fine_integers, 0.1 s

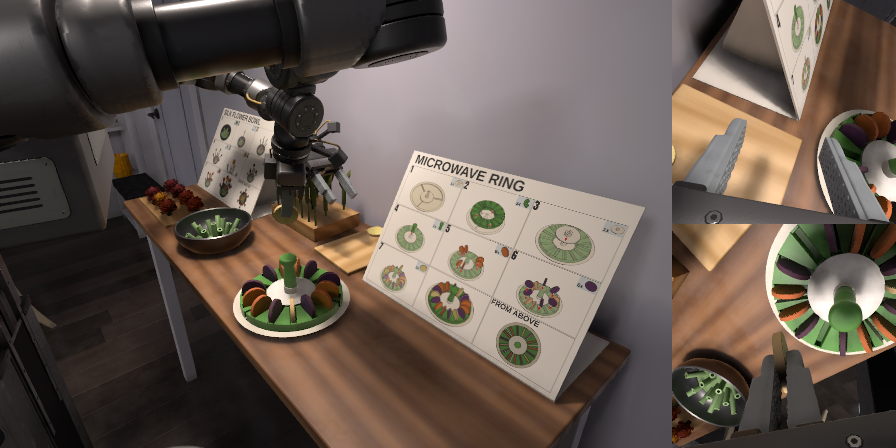R 413 6 192, -5 32 -95, -30 -91 -29, 7. L 573 92 159, 21 -75 -63, -93 -35 11, 60. Base. Camera 206 -695 497, 37 83 -43, 91 -42 -4
41350,588,19160,-27969,4196,1379,661,57254,9190,15888,20226,-13190,8657,5993,0,0,0

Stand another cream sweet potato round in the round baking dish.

39451,1112,18233,-28462,6227,1315,608,60717,10310,14854,21718,-13141,7742,5993,-2,3,-4
